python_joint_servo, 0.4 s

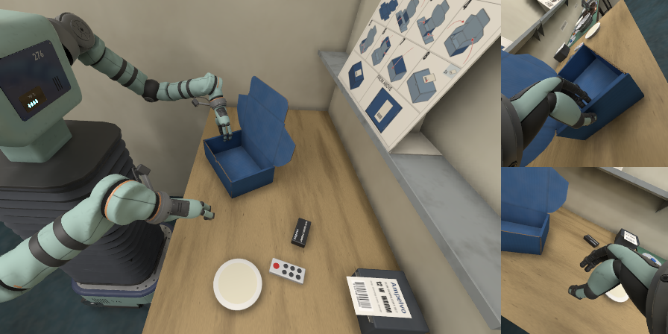R joints 22 43 -15 113 68 -81 66, 489 -207 927, -1 41 -91, 100 1 -1, 40, tips 13 13 104, 18 65 105, 3 66 105. L joints 28 29 -9 91 86 -89 -12, 515 201 873, 5 -8 -100, -55 83 -9, 20, tips 12 -24 104, 19 -56 105, 3 -56 106. Torso joints 287. Base. Camera 619 -539 1405, 1 73 -68, 100 2 3
right.servo_j([0.385, 0.749, -0.269, 1.968, 1.193, -1.408, 1.152])
right.gripper.move(0.040)
right.move_thumb(0.013, 0.013, 0.104)
right.move_index(0.018, 0.065, 0.105)
right.move_middle(0.003, 0.066, 0.105)
left.servo_j([0.490, 0.515, -0.159, 1.587, 1.500, -1.550, -0.215])
left.gripper.move(0.020)
left.move_thumb(0.012, -0.024, 0.104)
left.move_index(0.019, -0.056, 0.105)
left.move_middle(0.003, -0.056, 0.106)
torso.move(0.287)
base.move(0.000, 0.000, 0.000)

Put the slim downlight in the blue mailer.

right.move_index(0.018, 0.066, 0.105)
right.move_middle(0.003, 0.065, 0.105)
left.servo_j([0.520, 0.470, -0.232, 1.748, 1.322, -1.580, 0.204])
left.gripper.move(0.039)
left.move_thumb(0.012, -0.014, 0.104)
left.move_index(0.018, -0.065, 0.105)
left.move_middle(0.003, -0.066, 0.105)
